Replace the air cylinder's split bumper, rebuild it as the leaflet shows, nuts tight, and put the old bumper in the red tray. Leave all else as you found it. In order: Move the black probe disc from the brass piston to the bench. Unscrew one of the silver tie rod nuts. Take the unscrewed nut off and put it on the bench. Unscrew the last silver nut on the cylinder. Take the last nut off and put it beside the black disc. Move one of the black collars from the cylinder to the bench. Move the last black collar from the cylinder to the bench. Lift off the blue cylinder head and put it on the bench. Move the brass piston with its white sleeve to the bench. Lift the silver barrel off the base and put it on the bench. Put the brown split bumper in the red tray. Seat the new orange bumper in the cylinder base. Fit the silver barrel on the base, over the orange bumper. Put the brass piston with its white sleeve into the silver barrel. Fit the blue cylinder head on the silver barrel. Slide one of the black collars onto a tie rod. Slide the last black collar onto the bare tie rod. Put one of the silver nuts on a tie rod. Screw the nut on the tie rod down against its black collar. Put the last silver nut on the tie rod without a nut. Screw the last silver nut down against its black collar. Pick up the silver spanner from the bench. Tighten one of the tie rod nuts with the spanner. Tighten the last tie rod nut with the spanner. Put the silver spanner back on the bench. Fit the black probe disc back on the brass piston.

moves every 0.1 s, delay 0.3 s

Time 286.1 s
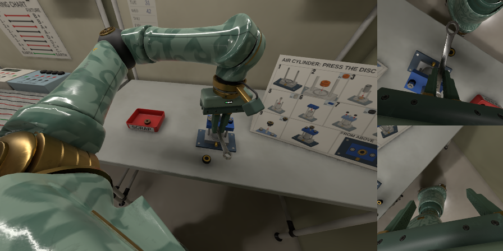C544 R598536254499600499574500433110e609501186 L522570316499600500401499489013e455522343 E542544

L492499500500513499500
L485499500500525499500
L482499502501531500500
L482499504501532501500
L482499506501533501500
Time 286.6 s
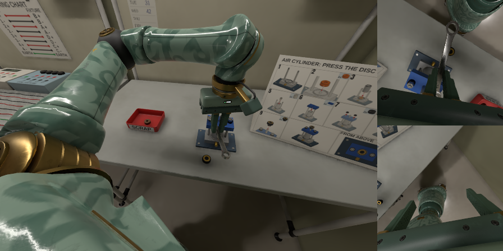C544 R598536254499600499574500433110e609501187 L520570316501600500400501501013e452524344 E542544

L482499508501533501500
L483499510501533500500
L484499512501533500500
L485499514501533501500
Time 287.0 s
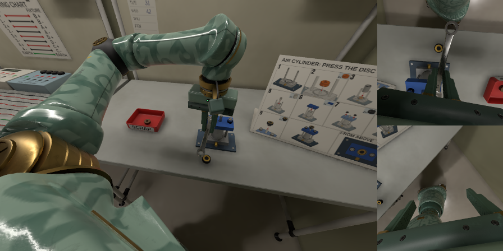C544 R598536254499600499574500433110e609501187 L513570317500600500410500545013e445529344 E542544

L487499515501532501500
L489499517502533501500
L490499518502533500500
L492499519502534500500
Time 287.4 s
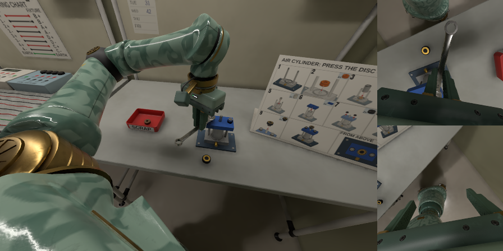C544 R598536254499600499574500433110e609501187 L507570321500600499439501579013e439534344 E542544

L494499520502534500500e492504499
L497499521502534500500e494500499
L499499521502533500500e497500499
L500499519502530500500e499501500
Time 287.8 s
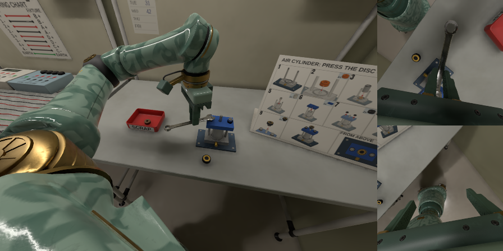C544 R598536254499600499574500433110e609501187 L504570327500600499480501598013e436537344 E542544

L502499517502526500500e501503501
L503499516503524500500e503504501
L504499515503523500500
L503499511502516500500
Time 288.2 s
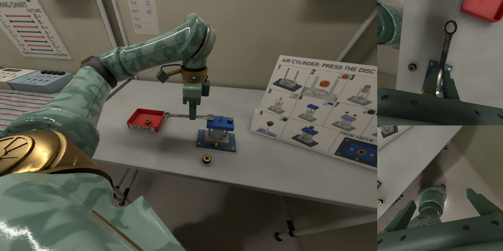C544 R598536254499600499574500433110e610501187 L504570333500600498516502599013e435537344 E542544

L502499508502509499500
hold
hold
L500499501502497499500
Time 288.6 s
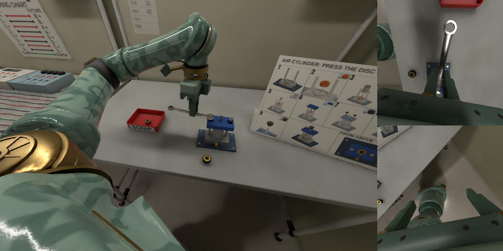C544 R598536254499600499574500433110e610501187 L505570337499600498540502592013e437539344 E542544

L499499497502490499500
L499500497501491500500
L499499498501495500500
L500499500
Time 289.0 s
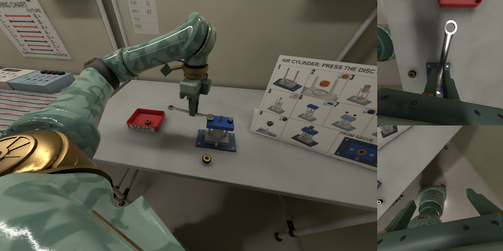C544 R598536254499600499574500433110e610501187 L504570337500600499537501593013e436538344 E542544

hold
hold
L499499500
L497499500
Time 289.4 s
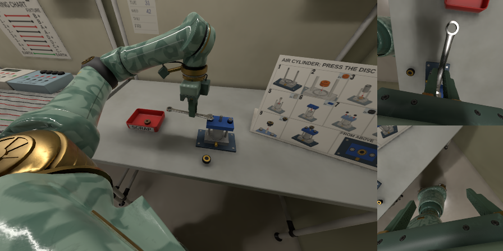C544 R598536254499600499574500433110e610501186 L504570336500600500531500595013e435538343 E542544

L495499500
L494500501
L494500500
L495499500
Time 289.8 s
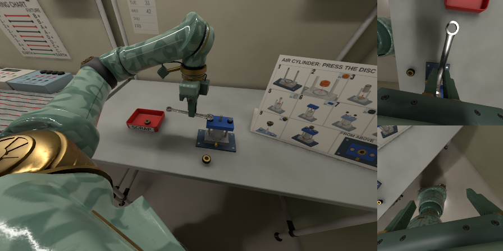C544 R598536254499600499574500433110e609501186 L503570336500600500531500595013e434538343 E542544

L495499500
L495499500
hold
L499499500
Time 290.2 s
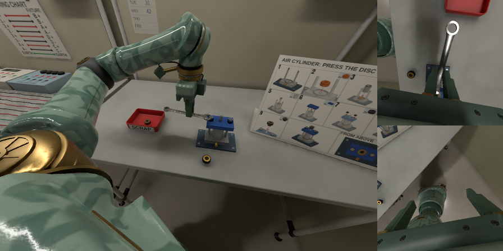C544 R598536254499600499574500433110e610501186 L501570336500600500531500595013e432538343 E542544

hold
hold
L500493499
L500486498500498500500
L502480492500489500500e502479499
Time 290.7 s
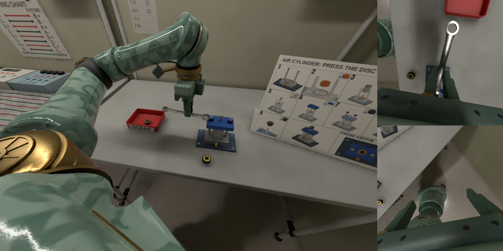C544 R598536254499600499574500433110e609501186 L500570336500600500530500595013e431538342 E542544

L504477485500479500500e503472498
L506483477500469500500
L507494472499461500500
L507501471499458500500
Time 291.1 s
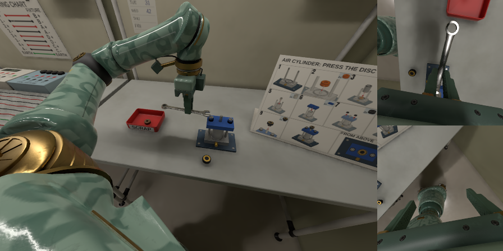C544 R598536254499600499574500433110e610501186 L501564334500600501519499598013e433530342 E542544

L507504471500458500500
L506510475500463500500
L505516480500470499500
L503518488500482499500
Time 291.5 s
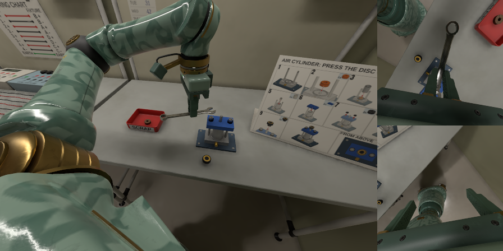C544 R599537254499600499574500433110e610501186 L504562323500600500464499593013e436523341 E542544

L501515495
L500508499499499500500
hold
hold
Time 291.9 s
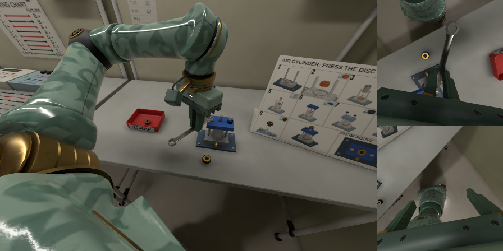C544 R598537254499600499574500433110e610501186 L506569316500600501433499574013e439523342 E542544

hold
hold
L500499502
L500499504
L501500505
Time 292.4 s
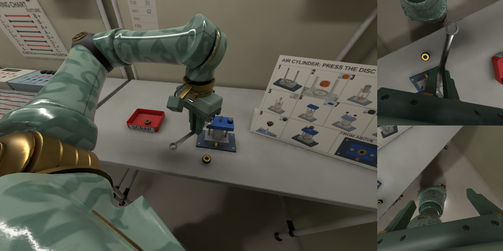C544 R598537254499600499574500433110e610501186 L506570316500600500432500574013e438524342 E542544

L502500505
L503499505
L504499506501499500500
L503500505
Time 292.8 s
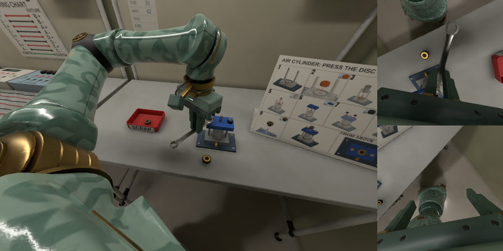C544 R599537254499600499574500433110e610501186 L506570317500600500433500574013e438525342 E542544

L502500504
L502500504
hold
L500499501
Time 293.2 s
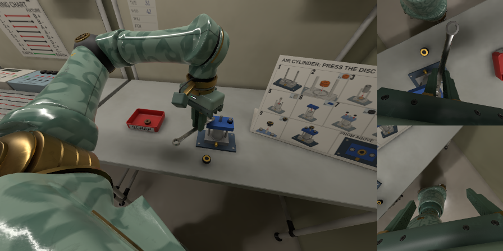C544 R598537254499600499574500433110e610501187 L508570320500600500432500574013e439525343 E542544

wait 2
L499499501500502499500
L498499503500506499500
L497499504501508500500
L497500504501509500500
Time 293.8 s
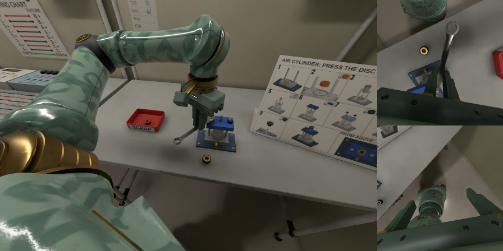C544 R598537254499600499574500433110e610501187 L508570320500600500433500574013e439525343 E542544

L496500505501510500500
L495500507501513500500
L494500509501515501500
L494500509502515501500
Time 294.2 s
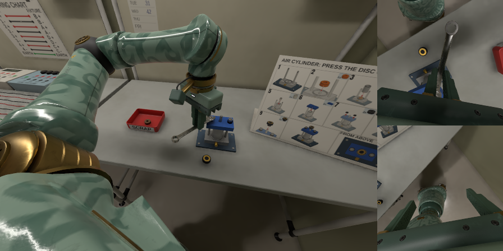C544 R598537254499600499574500433110e609501187 L507570321501600500439501579013e438527343 E542544

L494500509502515501500
L494500510502515501500
L495500510502515501500
L495500510502515500500
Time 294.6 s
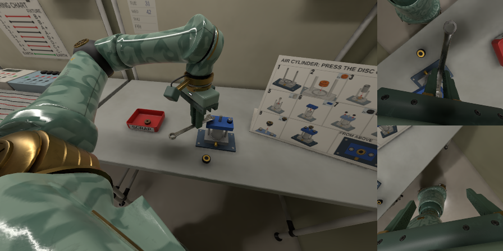C544 R598537254499600499574500433110e609501187 L506570323501600499450501587013e436528343 E542544

L495500510502515500500
L495500511502515501500
L496500511502515501500
L496500511502515500500
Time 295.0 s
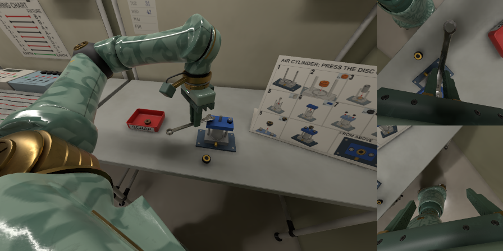C544 R598537254499600499574500433110e609501187 L505570325501600499463502593013e435530343 E542544

L496500512502515500500
L496500512503516501500
L497500512503516501500
L497500512503515500500
